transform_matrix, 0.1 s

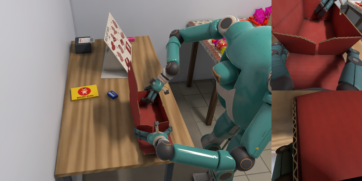R 505 -134 27, 67 11 -73, 1 99 16, 22, tips 0 -21 131, 12 18 131, -12 17 131. L 491 85 24, 3 -89 -45, -100 -3 0, 126, tips 0 85 139, 12 -85 139, -12 -84 140. Base. Camera 674 890 915, -10 -78 -62, -99 13 0
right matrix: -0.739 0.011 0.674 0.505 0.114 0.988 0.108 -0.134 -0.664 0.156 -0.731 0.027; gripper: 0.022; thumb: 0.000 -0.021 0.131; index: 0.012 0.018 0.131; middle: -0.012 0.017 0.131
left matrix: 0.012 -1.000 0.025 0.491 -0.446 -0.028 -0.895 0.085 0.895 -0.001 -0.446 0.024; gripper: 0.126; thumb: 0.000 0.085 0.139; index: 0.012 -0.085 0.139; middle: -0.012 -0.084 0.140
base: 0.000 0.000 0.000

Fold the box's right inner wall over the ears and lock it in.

right matrix: -0.724 -0.011 0.690 0.507 0.116 0.984 0.138 -0.132 -0.680 0.180 -0.711 0.025; gripper: 0.006; thumb: 0.000 -0.014 0.128; index: 0.012 0.017 0.131
left matrix: -0.001 -1.000 0.022 0.491 -0.452 -0.019 -0.892 0.084 0.892 -0.011 -0.452 0.023; thumb: 0.000 0.076 0.143; index: 0.012 -0.078 0.143; middle: -0.012 -0.075 0.144
